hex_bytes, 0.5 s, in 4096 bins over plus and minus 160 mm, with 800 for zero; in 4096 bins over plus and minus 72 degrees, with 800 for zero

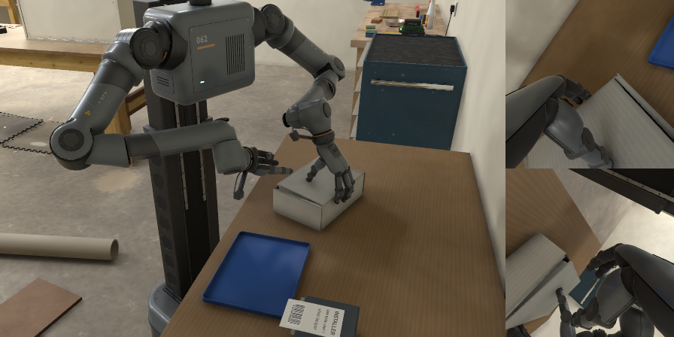R 68 587 1107, 91 30 29, -38 30 87, 73, tips 17 5 124, 28 94 125, 6 94 124, -13 40 67. L 198 655 1111, -17 97 16, -72 -23 65, 96, tips 17 10 122, 28 -98 125, 6 -107 125, -18 -107 121. Base. Camera 741, -1 47 88, 100 2 0

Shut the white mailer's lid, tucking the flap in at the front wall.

92A44D63A951929AEFAD08018DC8027E97047FF8007008018008008008017FF81F8777F68020007F781B7FD801812803800800800800800800800800800
